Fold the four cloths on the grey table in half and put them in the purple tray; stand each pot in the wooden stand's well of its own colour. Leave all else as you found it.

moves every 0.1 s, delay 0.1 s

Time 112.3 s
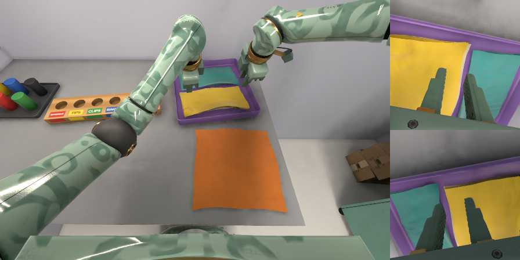C558 R546603363496597525513526404027e593524298 L495605356496597525487475596024e456583292 E500557

R518498453490504499503 L518498459491503499505e495500501
R517499451491504499500 L517498458491504499500e480492510
R515499451492504499505 L515499457492504499510e471483516
R512500451493504499500e525499482 L510501457493503500500e471480516
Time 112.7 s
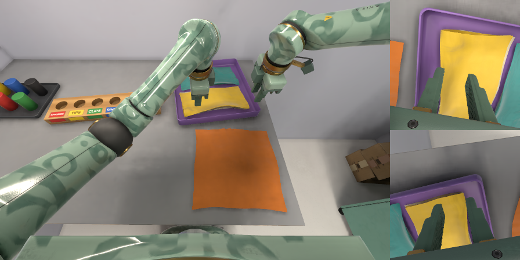C558 R553603342499599513508513401035e604520291 L503604338499599514492486599034e449580295 E500557

R508501453495503500505e523503483 L506502457493503500505e475481513
R505502453495503500500 L505503457493503500500e479482510
R504503454495504500504 L503504458494503500505e483483508
R503505453496504500500e518508485 L502506458495503500500e485485507
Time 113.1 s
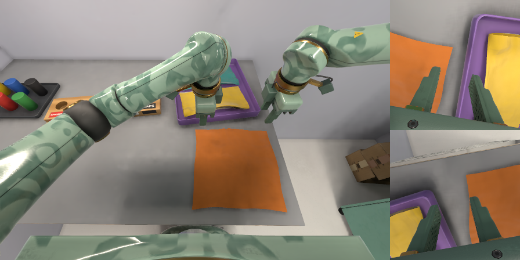C558 R556604322499600505503505400044e613520284 L506605320499600506497494600044e440573300 E500557

R502507453496503500500e518514486 L501507457495503500500e489491504
R500507455497503500500 L500508459496503500500
R499507457497503500500 L499509461496502500500
R498507462498502500500 L498508465497502500500
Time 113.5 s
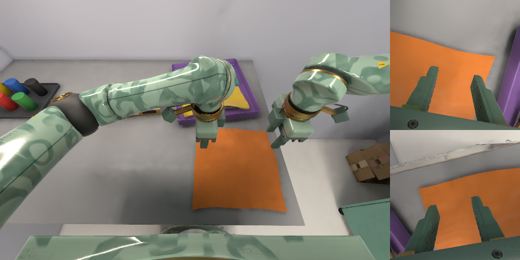C558 R557607302500600501498501400044e620525278 L506608303499600501501499600044e436571301 E500557

R498506469499502500500 L498506472498502500500
R497504476e504510497 L498505479
R498503483499501500500e505511497 L498504484499501500500
R499502491e504506498 L498502491
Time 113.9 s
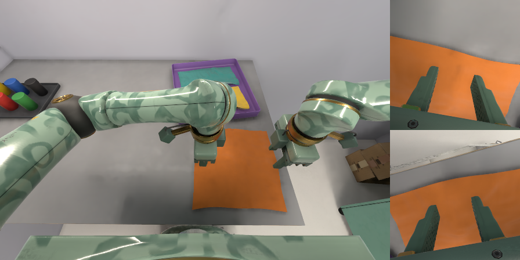C558 R556609291500600500496500400044e622529276 L505611293500600500503500600044e436572300 E500557

Re500504500
hold
hold
R500505500 L500505500
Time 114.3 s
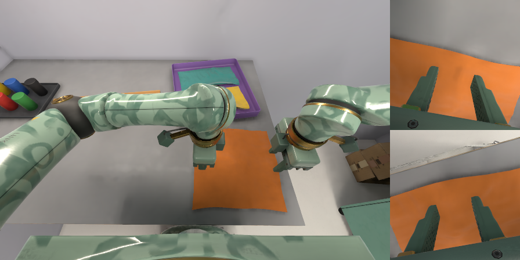C558 R556609291500600500496500400044e622530276 L505611293499600500504500600044e435572300 E500557

R500510499 L501510500
R500513499 L501513500e500516492
R500514499 L501514499
R500513499 L500513499
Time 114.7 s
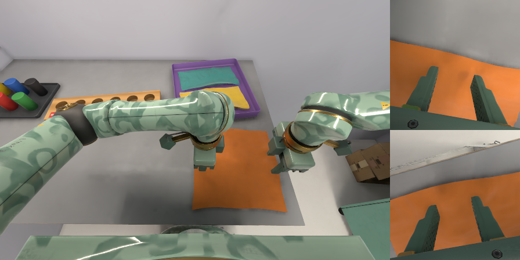C558 R556615290500600499496499400044e622533277 L505616293499600500504501600044e436578297 E500557

R500511500 L500512499
R500510499 L500510500
R500508499 L500508500
R500506499 L500505500
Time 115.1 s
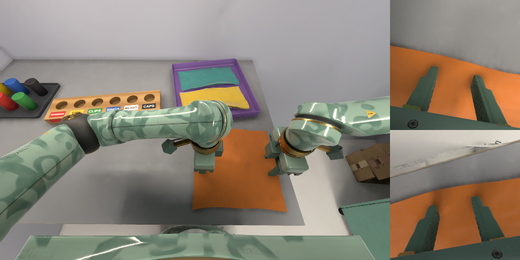C558 R556619290500600499496499400044e621535279 L506621293499600499504501600044e435582295 E500557

R500504500 L500504500
hold
hold
hold
R500502500500500500492 L500502499500500500490
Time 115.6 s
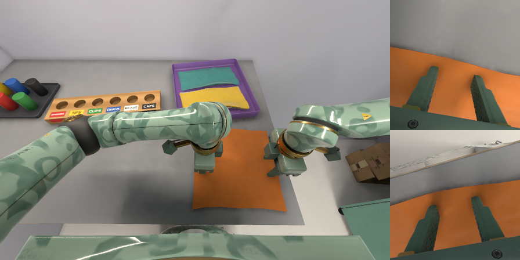C558 R556620291500600500496500400044e621536279 L506621293499600500504500600044e435582295 E500557

L500502499500500500490
hold
L500502500
R500502500500500500490 L500502500500500500493
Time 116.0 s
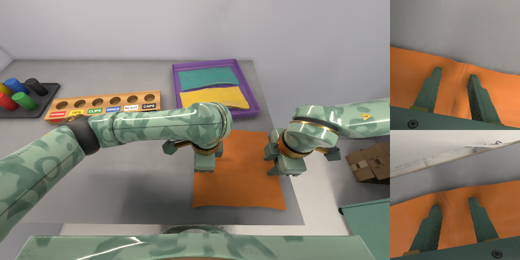C558 R556620291500600500496500400036e621536279 L506621293499600500504500600035e436582295 E500557

R500502500500500500490
hold
hold
R500502500500500500493 L500502500500500500490
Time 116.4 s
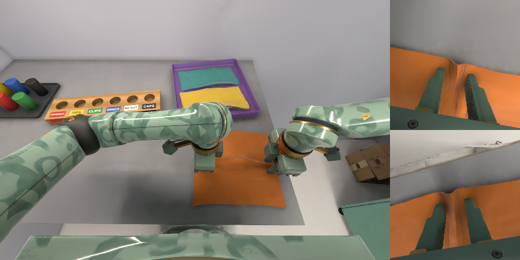C558 R556620291500600500496500400026e621536279 L506621293499600500504500600028e436582295 E500557

L500502500500500500490
hold
hold
R501502500500500501493 L500502500500500500494
hold
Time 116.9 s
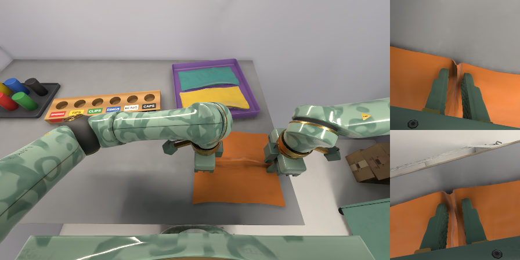C558 R556620291500600500496500400013e621536279 L506621293499600500503500600013e436582295 E500557

hold
hold
R500502500500500500494 L500502500500500500494
R500502500500500500494 L500502500500500500494
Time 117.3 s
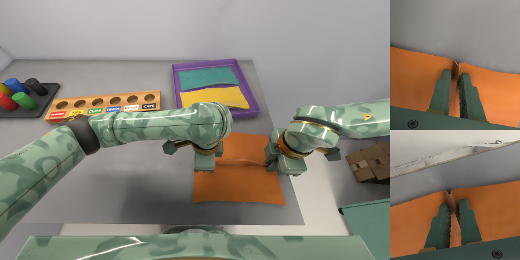C558 R556620291499600500496500400005e621536279 L506621293499600500503500600004e436582295 E500557

R500502500500500500495 L500502500500500500495
hold
hold
hold
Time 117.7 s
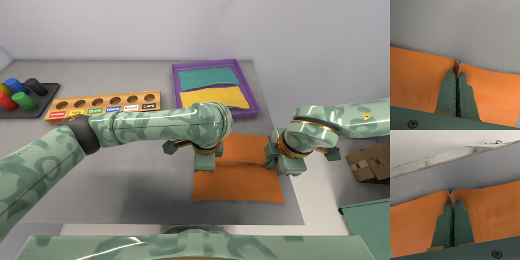C558 R556620291500600500496500400002e621536279 L506621293499600500503500600002e436582295 E500557

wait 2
R501497500 L500498500
R501491501 L500494501
R500486502 L500487501
R499482502 L500482502
R500478504 L500478504e501485508
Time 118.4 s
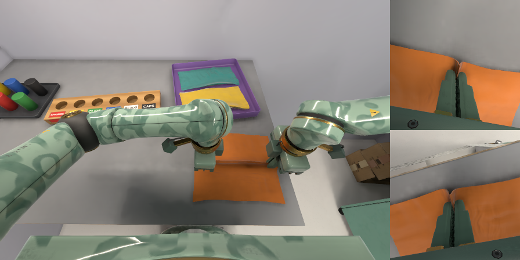C558 R556616291499600500496500400002e622533277 L506617293499600500503500600002e436577298 E500557

R500475507 L500475506
R500472509 L500472508
R500468512e499481496 L500468511
R500465517501500499500 L500465514501499500500
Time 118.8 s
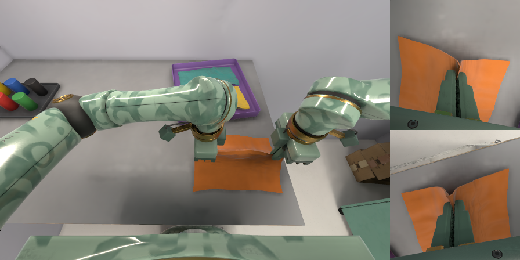C558 R556604294499600500496500400002e622526275 L506606297499600500503500600002e436567302 E500557

R500464521503499499500 L500464518502499500500
R500468524503498500500 L500468521503499500500e501474507
R500472528504498500500 L501472524504498500500e502480505
R500477531505498500500 L501477527505498500500
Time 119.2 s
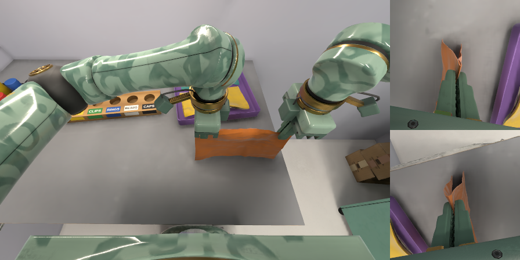C558 R556590304500600503498503400002e621519274 L506591305499600503502497600002e437555306 E500557

R500481533506498500500 L500481529507498500500
R501484536508498500500 L499484532509497500500
R501486539510497500500 L500485534509497500500
R500488541511497500500 L499487536510498500500
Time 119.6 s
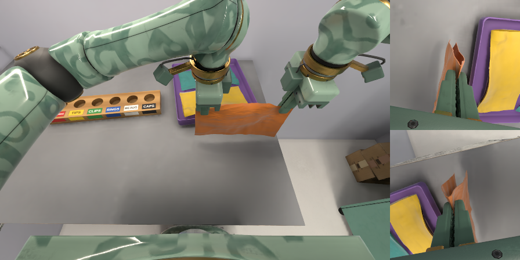C558 R556581319499599513501513401002e618516276 L506583319499599514498486599002e438549306 E500557

R499491541511497500500e490496509 L498491537511497500500
R497494541511498500500e490497510 L497494537511497500500e502502500
R496497540511498500500 L496497536511498500500e502505500
R495499539510498500500 L494499535511498501500e502512499
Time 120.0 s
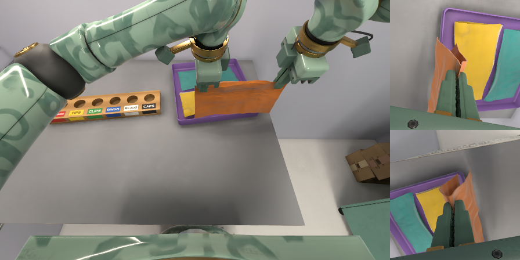C558 R555578338498596528505528404002e614515281 L505579335498596528494472596002e439549306 E500557

R494500538511497500500 L493500534511497501500
R492501537511497501500 L492500534511497501500
R490500537511498501500 L490500533511498501500
R489500538511498501500 L489500533511498501500
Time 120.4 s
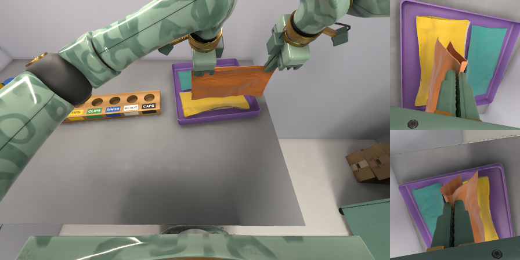C558 R552578354496591542508542410002e608517287 L502579350495591542491458590002e440554306 E500557

R488500538512497501500 L487500534512498501500
R487501537512497501500 L486501533512498501500
R486500536511498501500 L486500533512497501500e498512497
R486500533511498501500 L486500530511498501500e498510497
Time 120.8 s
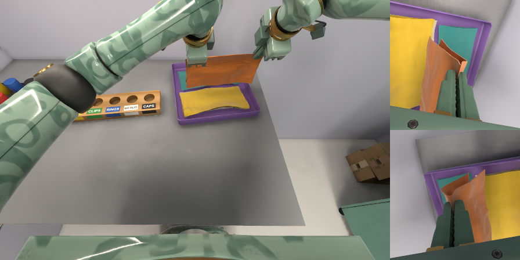C558 R546578371493583556511556418002e602521293 L496579365492583556489444582002e439559305 E500557

R487501529510498501500 L486500526510498502500
R488500524508498502500 L487500522509498501500
R490500520507499501500 L490500518507499501500
R493500515506499501500 L492500513505499501500
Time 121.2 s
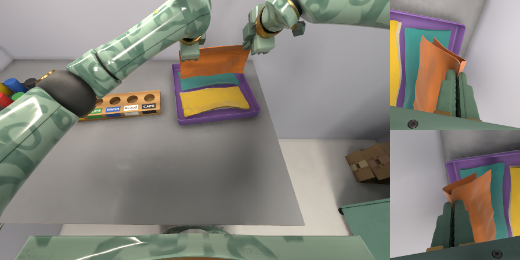C558 R540578384489575565511566426002e596526297 L491579376489574566488433574002e437560304 E500557

R494500510504499501500 L494500509504499501500
R497500505 L496500505
R499500501501500500500 L498499501501500500500
hold
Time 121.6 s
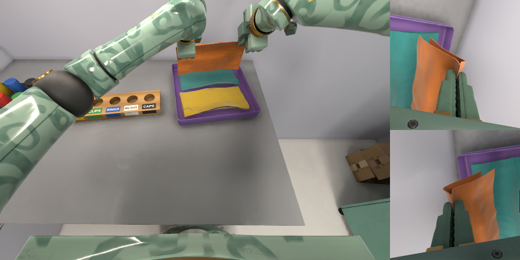C558 R538578388488572569512570429002e595527298 L489579380488572569488430571002e437560304 E500557

R501499499
hold
hold
hold
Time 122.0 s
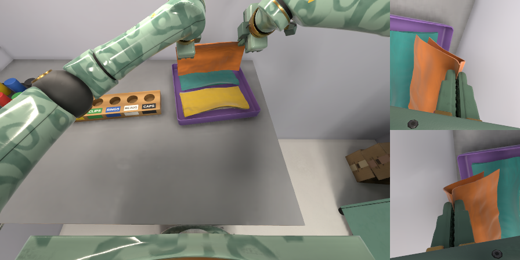C558 R538578388488572569512570429002e595527298 L489579379488571569488430570002e437560304 E500557

hold
hold
hold
hold
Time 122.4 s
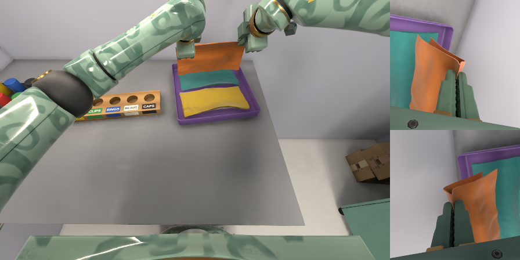C558 R538578388488572569512570429002e595527298 L489579379488571569488430570002e437560304 E500557

hold
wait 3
R500500504501500500500 L499500504501500500500
R499500510502500500500 L498500510502500500500
R498501516503501500500 L497501516503500501500
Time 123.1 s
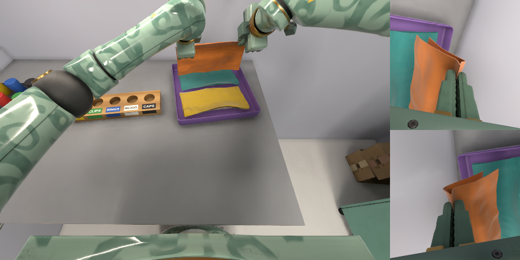C558 R538578389488571569512570430002e593528299 L489579381488571570488429570002e437559305 E500557

R497502521504501500500 L496502521504500501500
R497504524505500500500 L496503523504500500500
R498505525505500500500 L496504525505500500500
R498507525506500500500 L497506526506500501500
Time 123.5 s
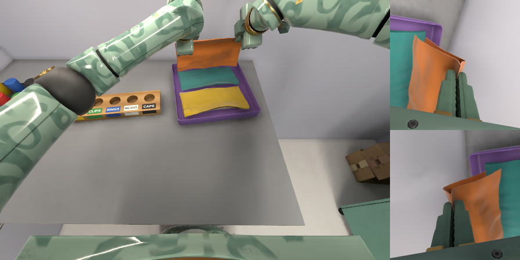C558 R537580398488567573511574434002e587532302 L487581390488568573489426567002e440558305 E500557

R497509524506500501500 L497509525506500501500
R498510518 L497510518
R499511511503500500500 L498511511502500500500
R500511505 L499510505
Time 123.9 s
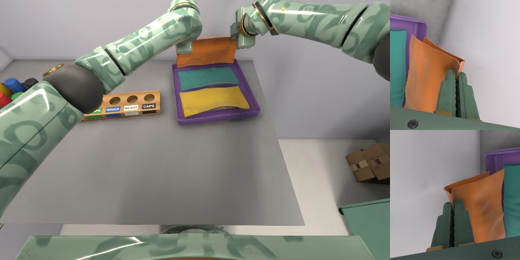C558 R536584408487563577510578438002e580539304 L486585399487563577489422562002e444557305 E500557

R500510501 L499510501
R501509497499500500500 L500510496
R501508493 L500509492499500500500
R502511489498500499500 L501510489498500500500
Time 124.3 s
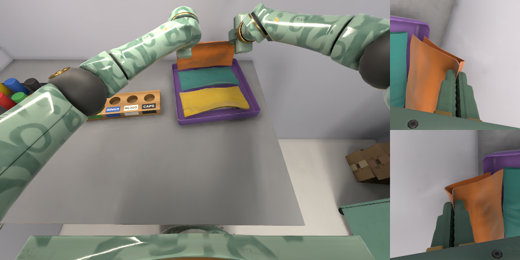C558 R536589408487563577510578438002e581541304 L486590399487563577489422562002e443560304 E500557

R503514487497500499500 L502513487497500500500
R503515486496501500500 L502515486496500500500
R502514485496500499500 L501515486497500499500
R502514485497500499500 L501515485497499499500
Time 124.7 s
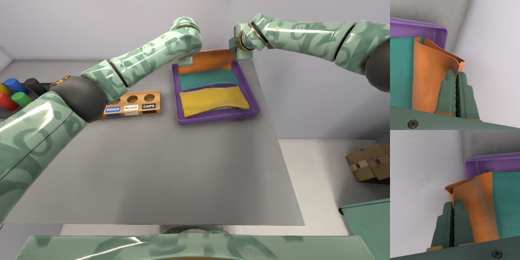C558 R537595402488566574511575435002e584542303 L487596394488566574489425566002e441564303 E500557

R503514485497500499500 L502514486497499500500
R503514485497500499500 L502514486496500500500e496506498
R503514485496500500500e506499498 L502513485496500500500e495505498
R502514485496500500500 L502514485496500500500
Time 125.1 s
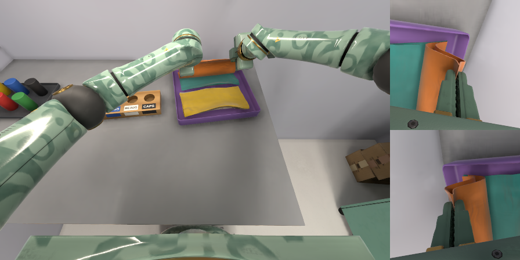C558 R538602396488570571512572431002e587542302 L488603388488570570488429569002e439568302 E500557

R502513485497500499500 L502514485497500499500
R503514485497500499500 L502514485497500499500
R503513485496500499500 L502513484496500500500
R502512485496500500500 L502512485496500500500
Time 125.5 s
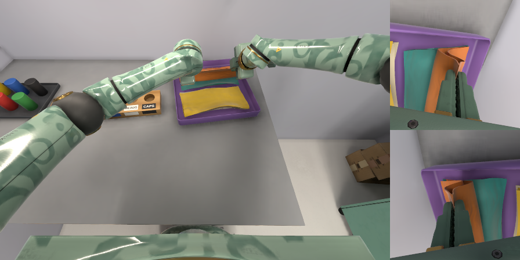C558 R539608390489574567512568428002e590543301 L489609381489574567488432573002e438572300 E500557

R502511486497501500500 L502511487497500499500
R503510488497501499500 L502510488498500499500
R502508491 L501508490498499500500
R501506493 L501506492498500500500
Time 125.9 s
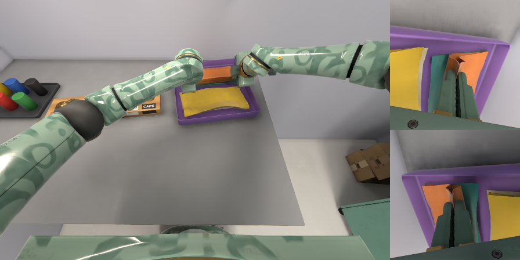C558 R540613384490577563512564424002e592544300 L490614376490576564487435575002e437575299 E500557

R501504494499500500500 L501504495498500500500
hold
L500500499
L499499499
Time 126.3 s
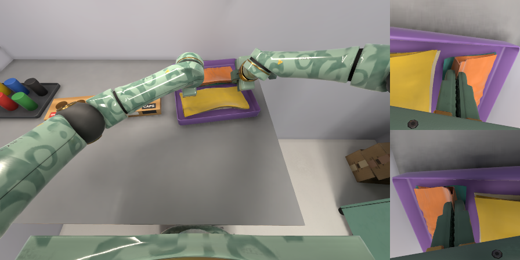C558 R540614382490577563512563424002e593545300 L491616374490578562487437577002e437575298 E500557

hold
hold
hold
R501500497 L500500497
R501501494500500500512 L501500494500500500512
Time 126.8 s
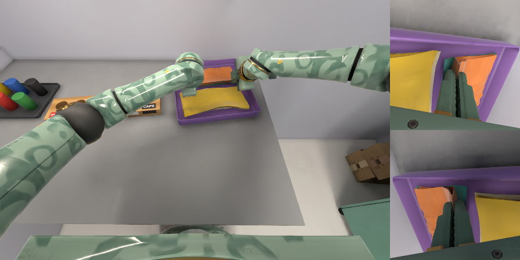C558 R540614382490577563512564424002e593545300 L490616374490578562487437577002e437576298 E500557

R501499496 L500499496
R500498500499500500509 L500498500500500500509
R499497503 L500497503
R498496502 L500496503
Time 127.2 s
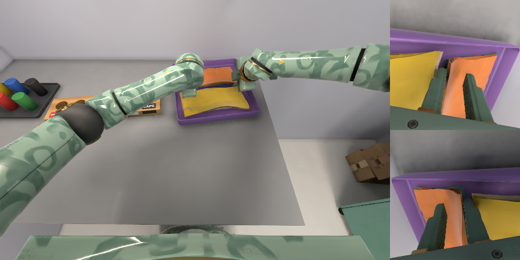C558 R540614382490578562512563423024e593544300 L490615374490578562487437577023e437576298 E500557

R499496501 L500496501
R500496500 L500496499
R501496498 L501495497499500500500
R501494495499500499503 L501494495498500500503
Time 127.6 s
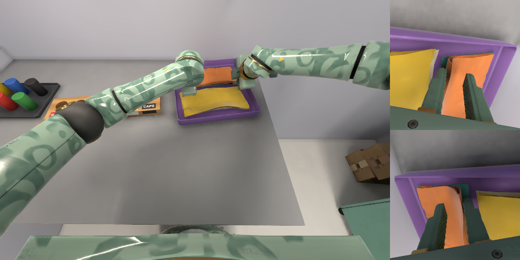C558 R540613382490578562512563423024e593543300 L490614374490578561487438577023e437575299 E500557

R501492493497500499500 L501492492497500499500
R501489491495500499500 L501490491496500499500
R502487489493500499500 L501488490494500499500
R502484488491500499500 L502485489492500499500
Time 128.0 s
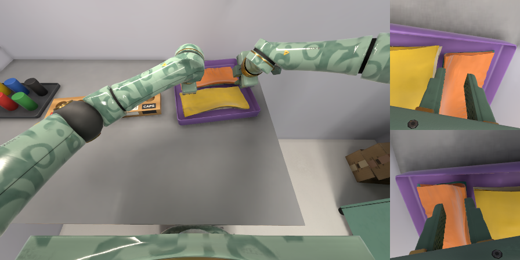C558 R541608378491582556513557419027e595539299 L491610370491582556486443581026e436574299 E500557

R502483486488500498500 L502483488489500498500
R502484484487500498503 L501482486487500498500
R503487480489500498500 L495483484487500498500e498488505
R505490477491501499500 L488484482489500499503
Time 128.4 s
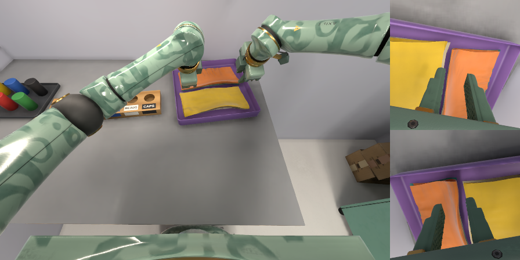C558 R542602371493591542515542411030e595532299 L491602364494591541485459590026e437570301 E500557

R507492476492501499500 L481486481490500499500
R508494476493500499503 L476489481490500499503
R508495476493500499500 L471491482490499499500
R508496476493501499500 L468491483491499498500
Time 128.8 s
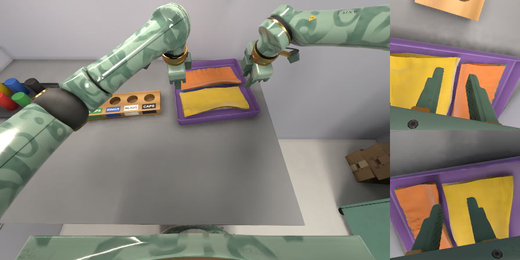C558 R545599361495595531515532406033e599528296 L481597356495596527484472595031e428567301 E500557

R508496476494500499500 L465492483491500498500
R509497476494500499503 L462494484490500499504
R510497476495500499500 L461496487490499499500
R510497476495500499500 L460498490492499499500
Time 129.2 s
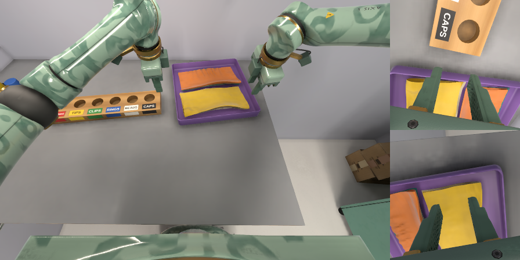C558 R549598350496597524515524404036e605526292 L465594350498599514484486598035e413563299 E500557

R510497477495501499500 L461499491495499499500
R509497477495501499503 L460499492497499500504e473500487
R509499477495500500500 L460499494498499500500e475501486
R510499478495500500500 L461500494498498500500e475500485
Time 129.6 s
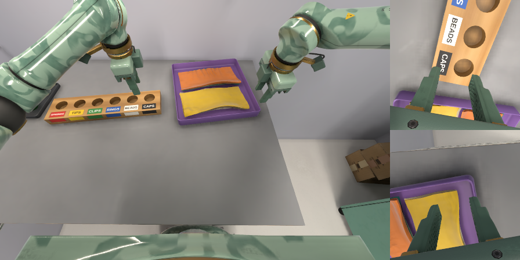C558 R554597341497599517515517403039e610524288 L448594346499600509482491598039e401563293 E500557

R510499479495500499500 L461500494498498500500e476499485
R509499479496500499500 L461499494498499500504e477499484
R509498480497500499500 L460499494498499500500e479498483
R509498482497500499503 L461499494e480498483
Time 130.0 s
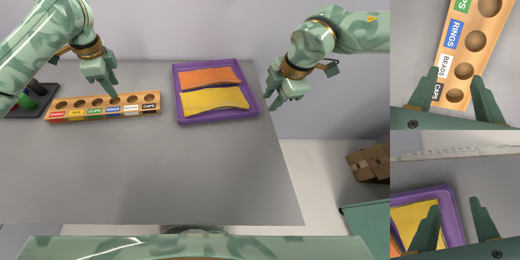C558 R558597332499599511515511402039e615523283 L431594344499600506480494598043e391562285 E500557

R508499483497500500500 L461499494499499500500e481498483
R507500484497500500500 L461500494498498500504e483498484
R507499485497500499500 L460499494e484498484
R507499485497500499500 L461499493499499500500
